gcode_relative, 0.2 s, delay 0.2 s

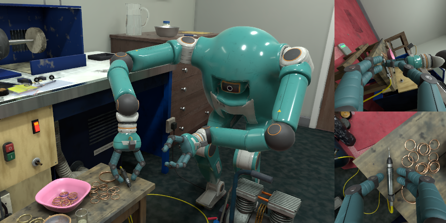R 692 -131 479, 22 16 -96, 80 -59 9, 27, tips 0 -22 145, 12 22 146, -12 22 147. L 565 -52 525, 99 -15 -3, -4 -44 90, 34, tips 0 26 145, 12 -25 147, -12 -25 147. Camera 1327 409 996, -80 -50 -33, -54 84 3

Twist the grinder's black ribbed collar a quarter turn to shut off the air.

T1 G91 G1 X-0.1 Y0.1 Z14.7 A0.0 B0.0 C0.0 S28.3
T1 M100 (thumb) 0.0 -0.2 1.1
T2 G91 G1 X0.0 Y0.0 Z0.0 A0.0 B0.0 C0.0 S33.9
